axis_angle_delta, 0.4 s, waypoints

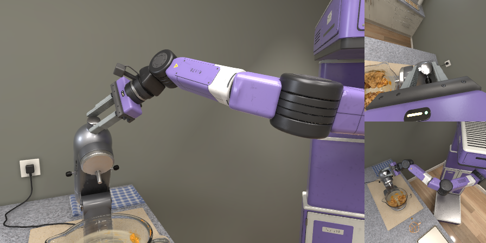R 425 -842 492, 8 -83 -55, -50 -51 70, 43. Camera 1066 -340 629, -92 -35 -17, -35 94 0

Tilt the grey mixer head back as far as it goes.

position: -0.4 -0.4 0.2; rotation: -0.78 0.57 -0.25 1.9; gripper: 6.6
